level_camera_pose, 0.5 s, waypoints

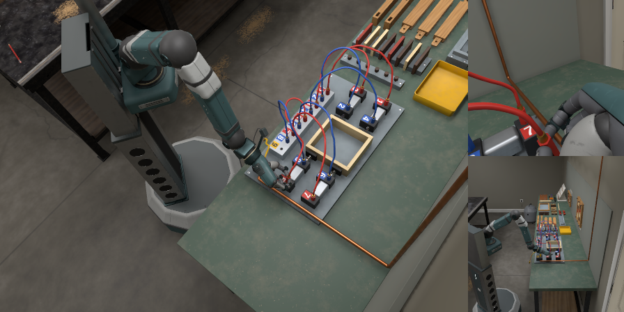R -4 1190 548, 78 63 3, 4 0 -100, 1, tips 15 35 106, 19 55 109, 7 45 63. Base. Camera 2100, -14 87 48, 99 16 0
R499798387578563503504500400001t500500500i500500500m500500500 B500500500

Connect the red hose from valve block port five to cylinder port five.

R500799388582557502502500400000t506518490i505477481
